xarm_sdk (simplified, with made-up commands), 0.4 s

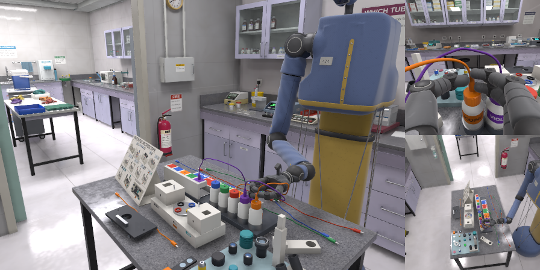R 797 -41 169, 99 -14 -5, -15 -98 -9, 3, tips 0 -17 158, 15 4 160, -15 13 161. Base. Camera 1671 472 690, -71 -65 -27, -67 74 -1
arm.set_servo_cartesian([797.3, -41.1, 169.0, -120.4, -83.8, -68.0])
arm.set_gripper_position(19)
arm.move_thumb(0.0, -17.0, 158.4)
arm.move_index(15.2, 4.3, 160.0)
arm.move_middle(-15.2, 13.4, 161.4)
base.move(0.0, 0.0, 0.0)

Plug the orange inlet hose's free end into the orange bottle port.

arm.set_servo_cartesian([797.6, -41.0, 169.2, -122.8, -83.9, -65.6])
arm.set_gripper_position(61)
arm.move_thumb(0.0, -18.5, 158.4)
arm.move_index(15.2, 17.7, 160.0)
arm.move_middle(-15.2, 17.3, 159.5)
